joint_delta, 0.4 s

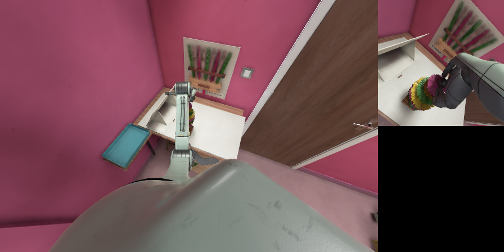R joints 50 32 95 -9 -91 11, 500 -519 362, -1 0 -100, 44 -90 0, 20, tips 22 29 129, 23 83 131, 8 52 89, -13 49 79. Torso joints 828. Base. Head -49 55. Camera 77 -54 997, 38 -43 -82, -75 -66 0

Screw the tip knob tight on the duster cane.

R581531439776497132500t500500500i500500500m500500500r500500499 B500500500
